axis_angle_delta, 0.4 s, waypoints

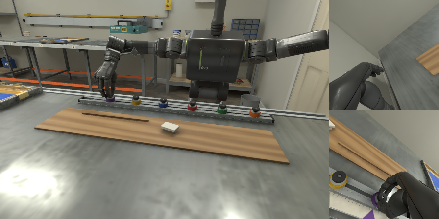R 473 -436 46, 0 0 -100, 99 -12 0, 18, tips 14 29 124, 24 61 125, 6 63 125, -10 40 60, -21 40 54. L 503 382 333, 0 0 -100, -100 0 0, 96, tips 15 12 123, 21 -106 124, 4 -106 125, -13 -107 122, -28 -104 102. Base. Camera 1186 -51 337, -89 -17 -42, -20 98 2

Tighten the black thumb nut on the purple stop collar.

right position: 0.1 0.1 0.0; rotation: 0.00 0.00 -1.00 29.6; gripper: 0.3; thumb: 0.3 2.1 -0.7; index: -0.2 -0.8 -0.3; middle: 0.0 -1.0 -0.4; ring: 0.0 0.2 -0.4; little: 0.0 0.1 -0.3
left position: 0.0 0.0 0.0; rotation: 0.95 0.25 -0.19 0.2
base: 0.0 0.0 0.0
